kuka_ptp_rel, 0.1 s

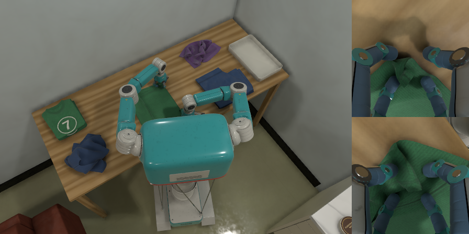R joints 67 28 -75 121 68 -94 -12, 295 -57 798, 1 0 -100, -42 91 0, 44, tips 0 -28 123, 28 0 123, 0 29 123, -29 0 123. L joints 79 17 -69 48 -104 81 -20, 588 83 796, 5 -1 -100, 42 -91 3, 43, tips 0 28 123, 29 0 123, 0 -28 123, -28 0 123. Torso joints 388. Base. Camera -500 107 2351, 47 -5 -88, -12 -99 0

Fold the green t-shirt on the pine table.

R: GRIP(37.1)
R: SET_thumb({thumb_x 0.0, thumb_y 5.0, thumb_z 0.1})
R: SET_index({index_x -4.8, index_y 0.0, index_z -0.1})
R: SET_middle({middle_x 0.0, middle_y -4.5, middle_z -0.2})
R: SET_ring({ring_x 4.1, ring_y 0.0, ring_z 0.1})
L: GRIP(37.2)
L: SET_thumb({thumb_x 0.0, thumb_y -4.9, thumb_z 0.1})
L: SET_index({index_x -4.3, index_y 0.0, index_z -0.1})
L: SET_middle({middle_x 0.0, middle_y 6.9, middle_z -1.4})
L: SET_ring({ring_x 5.6, ring_y 0.0, ring_z -0.9})
